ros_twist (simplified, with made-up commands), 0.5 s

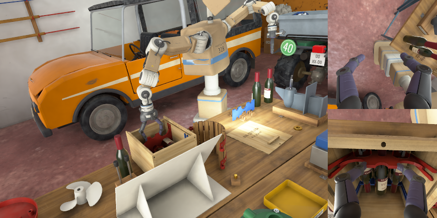R -82 -739 124, 3 -1 -100, 51 86 1, 67, tips 0 -43 146, 0 40 146. L 374 295 291, 6 -20 -98, 11 -97 21, 86, tips 0 52 146, 0 -51 147. Base. Camera 510 -1570 730, -47 78 -42, 88 46 -14

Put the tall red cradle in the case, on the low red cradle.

right_twist: {linear: {x: 0.000, y: 0.000, z: -0.002}, angular: {x: 0.00, y: 0.00, z: 0.00}}
right_gripper: {position: 0.079}
right_thumb: {thumb_x: 0.000, thumb_y: -0.049, thumb_z: 0.005}
right_index: {index_x: 0.000, index_y: 0.070, index_z: 0.012}
left_twist: {linear: {x: 0.000, y: 0.001, z: 0.000}, angular: {x: 0.00, y: 0.00, z: 0.00}}
left_gripper: {position: 0.086}
left_thumb: {thumb_x: 0.000, thumb_y: 0.000, thumb_z: 0.000}
left_index: {index_x: 0.000, index_y: 0.000, index_z: 0.000}
cmd_vel: {linear: {x: 0.000, y: 0.000}, angular: {z: 0.000}}
